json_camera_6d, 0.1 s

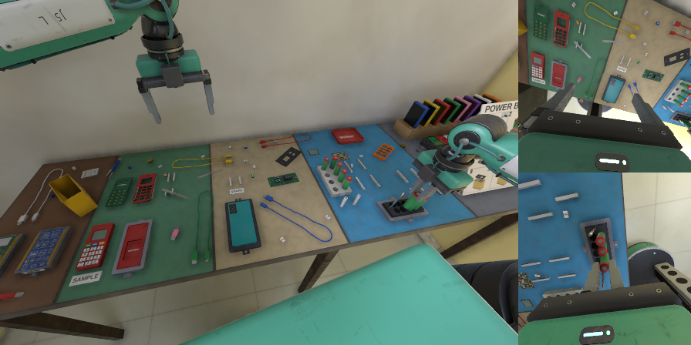R 458 62 569, 0 68 73, 20 72 -67, 17. L -172 -139 459, 0 69 73, 94 -24 23, 110. Base. Camera 559, 0 -68 -73
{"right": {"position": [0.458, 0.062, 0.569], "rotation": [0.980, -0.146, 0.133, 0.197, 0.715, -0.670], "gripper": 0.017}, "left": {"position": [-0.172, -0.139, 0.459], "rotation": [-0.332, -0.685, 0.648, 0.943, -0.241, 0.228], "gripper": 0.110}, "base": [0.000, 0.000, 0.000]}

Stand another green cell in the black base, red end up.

{"right": {"position": [0.458, 0.068, 0.575], "rotation": [0.980, -0.146, 0.132, 0.197, 0.718, -0.668], "gripper": 0.000}, "left": {"position": [-0.172, -0.138, 0.458], "rotation": [-0.332, -0.686, 0.648, 0.943, -0.241, 0.227], "gripper": 0.110}, "base": [0.000, 0.000, 0.000]}
